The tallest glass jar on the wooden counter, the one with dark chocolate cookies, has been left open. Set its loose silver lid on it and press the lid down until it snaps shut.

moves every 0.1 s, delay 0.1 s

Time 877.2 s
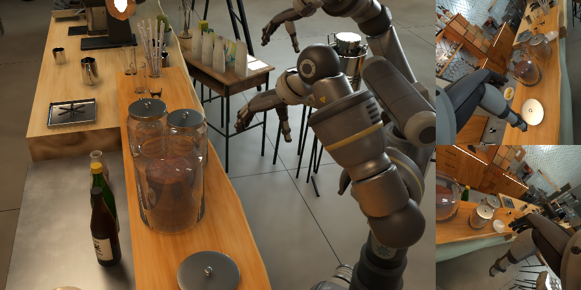C535 R542625548500600500416500554081t513490603i518589604m503590605r489590602l476588586e615619582 L524631449500600500585500447081t513510603i518411604m503411605r489410602l476412586e578645397

hold
L498504499500499500500t500497501i500503501m500504500r500504500l500503501
L495510498500498500500t500493501i500507501m500507500r500507500l500505503
L490518496500497500500t500490501i500510501m500510500r500510500l500507504
L486526494500496500500t500489500i500510500m500511500r500510500l500506503
L482533492500495500500t500489500i500510500m500511500r500511500l500507503
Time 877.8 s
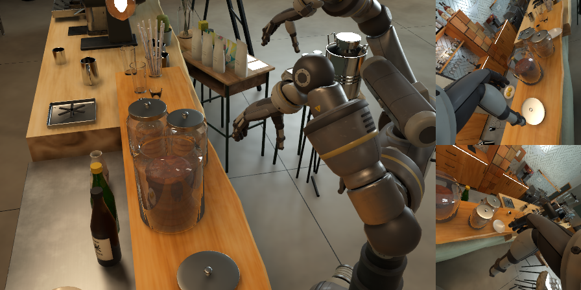C535 R542625548500600500416500554081t513490603i518589604m503590605r489590602l476588586e615619582 L521636448500600500586500450070t513502605i518420606m503419605r490419602l476418589e576649396

L480538490500495500500t500489500i500510500m500511500r500511500l500507502
L479541490500495500500t500489500i500511500m500511500r500511500l500509502e491532491
L479543491500495500500t500493500i500507500l500508501e501526491
L480543492500494500500t501486498i500506499m500503499r500505500l500508500e506521492
L481543492500494500500t500501500i500501500m500501500r500501500l500500499e510516493
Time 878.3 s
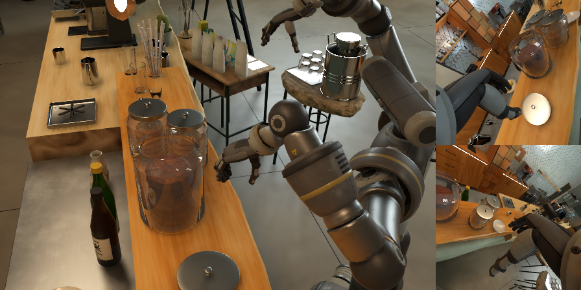C535 R542625548500600500416500554081t513490603i518589604m503590605r489590602l476588586e615619582 L510658443500600501591500458040t513487605i518434606m503434605r490434602l477430592e571665391

L480544491499494500500t499500500i500503500m500503500r500503500l500501500e515509493
L481544491499495500500t500496500i500503500m500501500l500503500
L483544492500495500500t502476494i500512498m500506499
L484545492500495500500t500500501i500501500m500501500l500501500
L484545493500496500500t499506501m500501500l500501500
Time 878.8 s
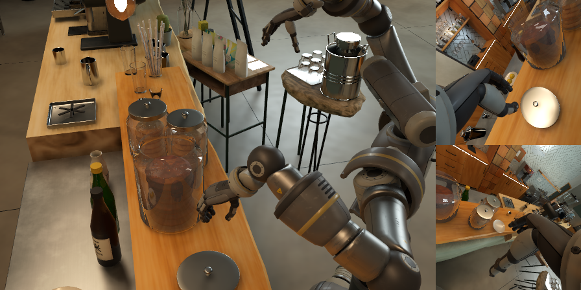C535 R542625548500600500416500554081t513490603i518589604m503590605r489590602l476588586e615619582 L500682438500600500595500468019t514472602i518443604m504438605r490437602l477435592e578670387

L485546494500496500500t499512502m500499501
L488544494500497500500
L491540495500498500500
L493534497
L496528499
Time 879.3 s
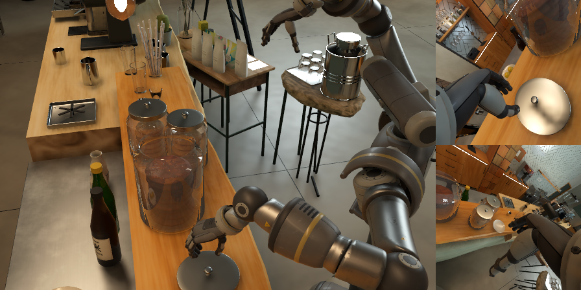C535 R542625548500600500416500554081t513490603i518589604m503590605r489590602l476588586e615619582 L493706435500600500596500473032t513483604i518439605m503438606r490437602l477436592e581671387

L498521499
L499514499
L500507500
hold
L500500500
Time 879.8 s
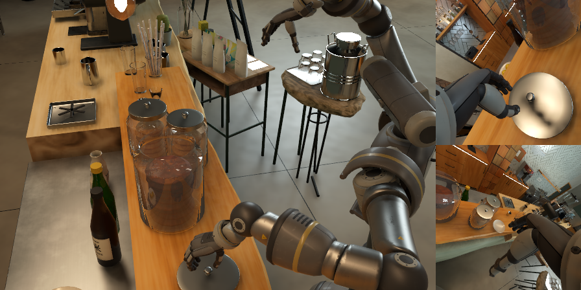C535 R542625548500600500416500554081t513490603i518589604m503590605r489590602l476588586e615619582 L492714435500600500596500473032t513483604i518439605m503438606r490437602l477436592e581671387

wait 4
L500503504
L501508508
L502514512
L502519514
L501520510e494505501
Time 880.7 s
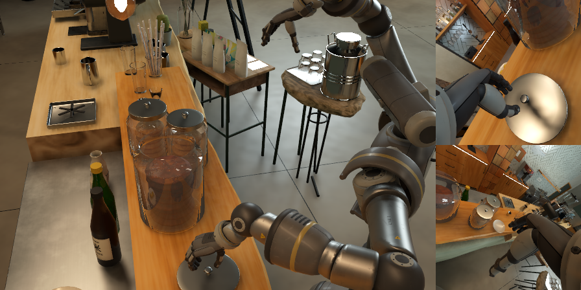C535 R542625548500600500416500554081t513490603i518589604m503590605r489590602l476588586e615619582 L493719439500600500596500473032t513483604i518439605m503438606r490437602l477436592e580671387

L500519505
L500516502
L501512500t500498500i500502500m500502500r500502500l500502500
L501508500t500495500i500505500m500506500r500505500l500505500
L500506500r500505500l500505500
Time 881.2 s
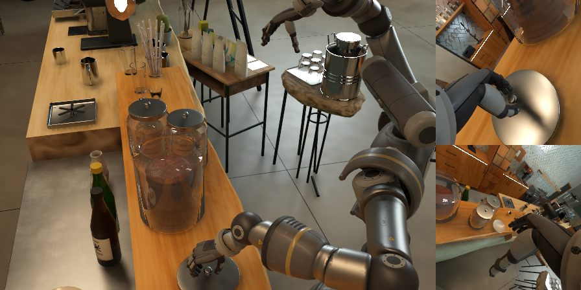C535 R542625548500600500416500554081t513490603i518589604m503590605r489590602l476588586e615619582 L493727441500600500596500473031t513482604i518440605m503439606r490438602l477437592e578672387

Lt500496500i500505500m500506500r500505500l500505500
Lt500496500i500505500m500506500r500505500l500505500
Li500505500m500506500r500505500l500505500
Lt500496500i500505500m500506500r500505500l500505500
Lt500499500m500506500r500505500l500505500
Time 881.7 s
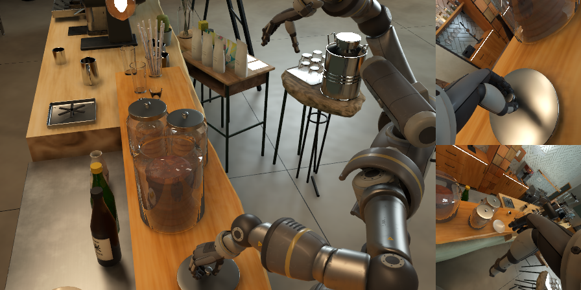C535 R542625548500600500416500554081t513490603i518589604m503590605r489590602l476588586e615619582 L493728441500600500596500473016t513477604i518447606m503448606r490446602l477445592e578673387

Li500501500m500501500r500506500l500505500
Lt500493498i500503498m500501498r500506500l500506500
Lt501487496i500506498m500502498
L500499500t501484495i500508497m500504498
L500493500t501486496
